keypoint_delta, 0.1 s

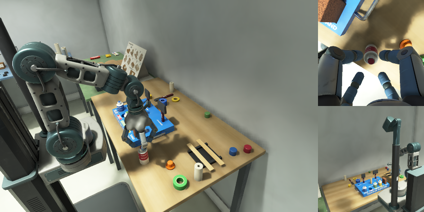R -121 552 603, -1 100 0, 34 0 -94, 54, tips 0 -36 157, 36 0 157, 0 37 157, -36 0 157. Base. Camera 676, -4 53 85, 100 8 0

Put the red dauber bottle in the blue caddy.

R499525500500501504503500495t500500500i500500500m500500500r500500500 B500500500
